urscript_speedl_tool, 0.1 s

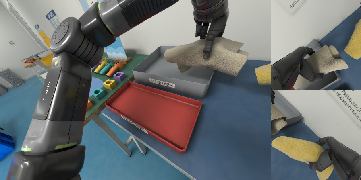R 430 162 165, 0 100 0, 49 0 87, 60, tips 16 9 124, 23 83 125, 5 83 125, -10 43 56, -22 41 51. L 212 162 326, 0 100 0, -66 0 -75, 67, tips 18 -6 124, 23 -87 125, 6 -88 126, -11 -43 56, -22 -42 51. Base. Head 40 24. Camera 1119, -16 64 75, 97 24 0

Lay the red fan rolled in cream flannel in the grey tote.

speedl(in_tool([-0.003, -0.001, 0.000, 0.00, 0.00, 0.00]), a=5) # right
rq_move(135) # right
set_thumb([0.000, 0.000, 0.000]) # right
set_index([0.000, 0.000, 0.000]) # right
set_middle([0.000, 0.000, 0.000]) # right
set_ring([0.000, 0.000, 0.000]) # right
set_little([0.000, 0.000, 0.000]) # right
speedl(in_tool([0.003, 0.000, 0.000, 0.00, 0.00, 0.00]), a=5) # left
rq_move(118) # left
set_thumb([0.000, 0.000, 0.000]) # left
set_index([0.000, 0.000, 0.000]) # left
set_middle([0.000, 0.000, 0.000]) # left
set_ring([0.000, 0.000, 0.000]) # left
set_little([0.000, 0.000, 0.000]) # left
set_base([0.008, 0.046, 0.00])
set_head([0.00, 0.00])
